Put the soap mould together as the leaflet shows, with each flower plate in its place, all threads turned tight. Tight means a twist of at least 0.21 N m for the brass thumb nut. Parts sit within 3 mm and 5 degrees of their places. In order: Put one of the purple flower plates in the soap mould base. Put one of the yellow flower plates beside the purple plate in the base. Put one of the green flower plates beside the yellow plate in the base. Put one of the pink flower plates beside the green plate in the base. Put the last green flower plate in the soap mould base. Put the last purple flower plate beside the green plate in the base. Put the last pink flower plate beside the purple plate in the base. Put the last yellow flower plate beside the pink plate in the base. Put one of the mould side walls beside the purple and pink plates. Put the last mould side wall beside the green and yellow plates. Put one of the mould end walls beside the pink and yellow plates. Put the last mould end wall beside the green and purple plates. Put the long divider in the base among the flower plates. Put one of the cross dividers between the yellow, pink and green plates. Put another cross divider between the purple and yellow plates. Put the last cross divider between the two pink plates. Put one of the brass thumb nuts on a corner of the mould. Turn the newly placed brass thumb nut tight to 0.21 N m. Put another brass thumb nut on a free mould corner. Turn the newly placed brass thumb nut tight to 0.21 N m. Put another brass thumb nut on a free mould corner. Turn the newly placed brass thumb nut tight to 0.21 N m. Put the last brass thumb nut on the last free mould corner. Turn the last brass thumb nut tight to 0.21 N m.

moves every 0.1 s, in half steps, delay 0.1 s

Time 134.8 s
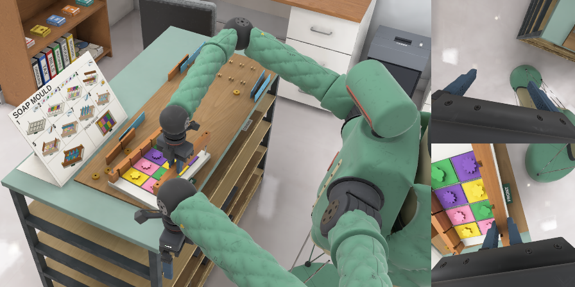C543 R481796529501600502585500447019e533733642 L489760422500600500532500595110e580705333

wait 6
R502498502
R502500502
R502502502
R504502502
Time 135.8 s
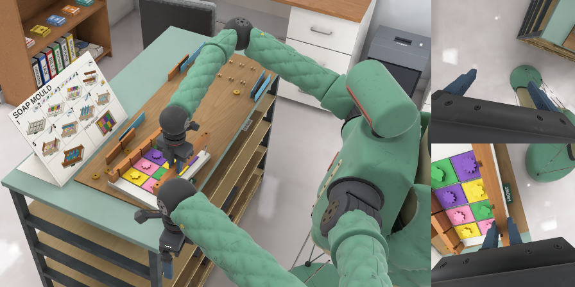C543 R481796529501600502585500447019e533733642 L489760422500600500532500595110e580705333

R504502500
R502502500
R502502500
R502502502
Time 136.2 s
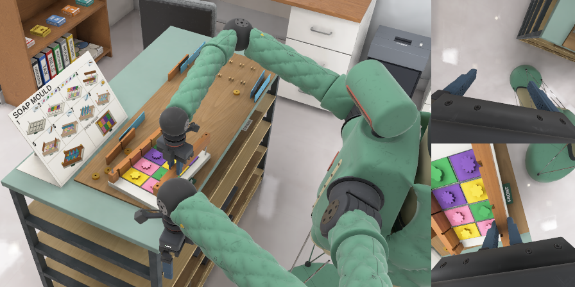C543 R481797529501600502585500447019e533734642 L489760422500600500532500595110e580705333

hold
R504498502
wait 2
R502496500
Re494498492
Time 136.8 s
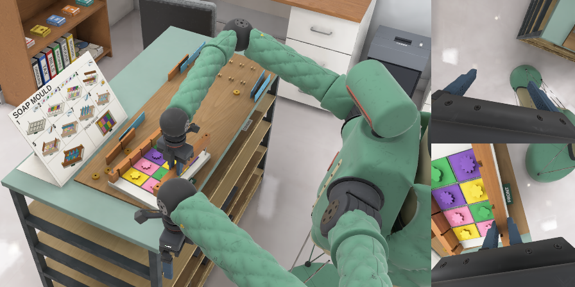C543 R481798529501600502585500447019e533734643 L489760422500600500532500595110e580705333

R502498500
R502498502
R502500502500500502500
R502498502498500502500
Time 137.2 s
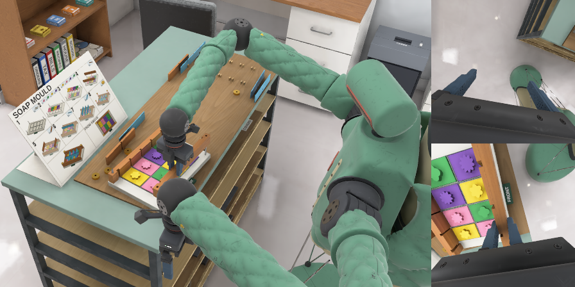C543 R481799529501600502585500447019e533733642 L489760422500600500532500595110e580705333

R504500502
R504502502498500500500
R502504502
R502506500
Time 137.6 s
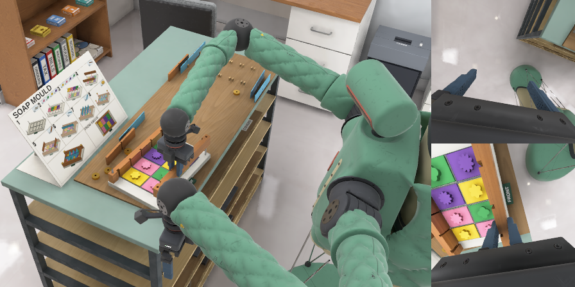C543 R481799529500600501585500447019e534734643 L489760422500600500532500595110e580705333

R502506500
R504506500
R502506502
R502508502
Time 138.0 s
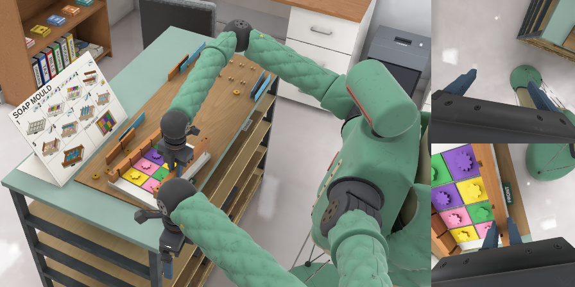C543 R481802529500600500585500447019e533735643 L489760422500600500532500595110e580705333

R502508502
R504508502
R504508500
R504508500
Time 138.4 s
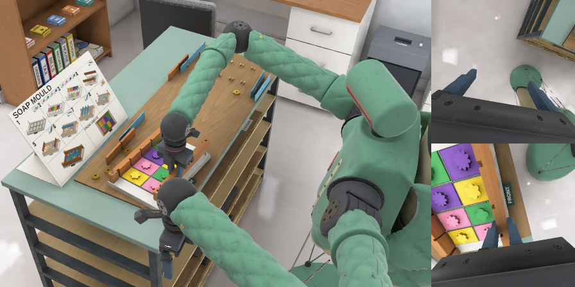C543 R481804529500600500585500447019e533737643 L489760422500600500532500595110e580705333

R502508500
R502506502
R502506502
R504508502
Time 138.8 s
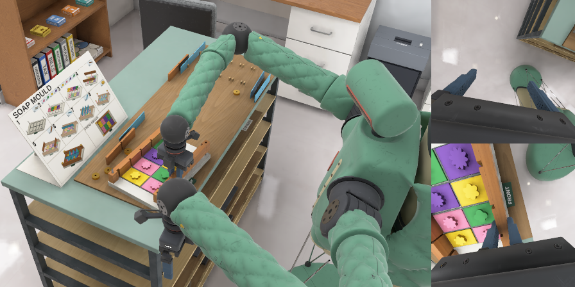C543 R481806529500600500585500447019e533738643 L489760422500600500532500595110e580705333

R504508500
R502506500
R502506500
R502508502
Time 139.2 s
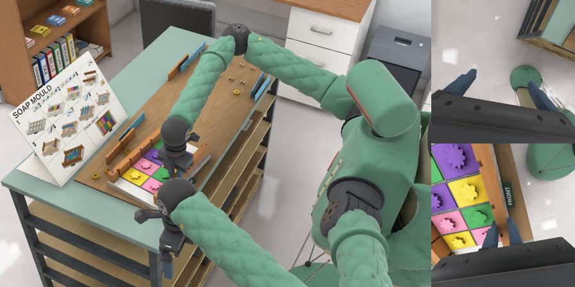C543 R481808529500600501585500447019e532739643 L489760422500600500532500595110e580705333

R502508502
R502506502
R504506500
R504504500
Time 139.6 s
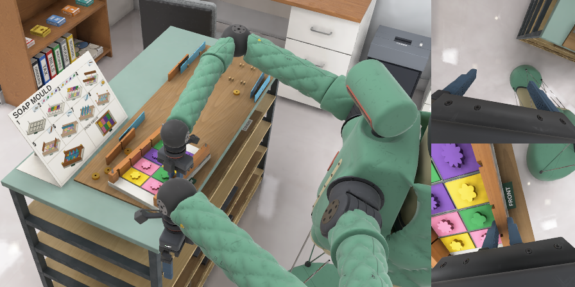C543 R481811529500600500585500447019e532741643 L489760422500600500532500595110e580705333

hold
R502500502
hold
hold
R502496502
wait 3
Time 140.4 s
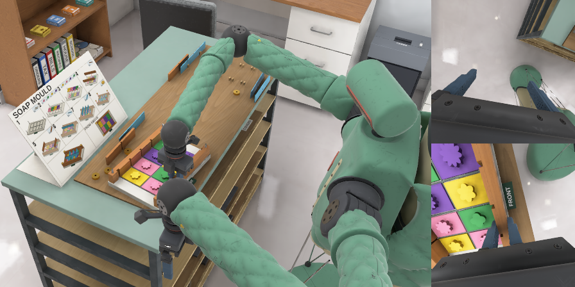C543 R481811529500600500585500448019e532741644 L489760422500600500532500595110e580705333

R504498500500500500510
R504498500500500500509
hold
hold
hold
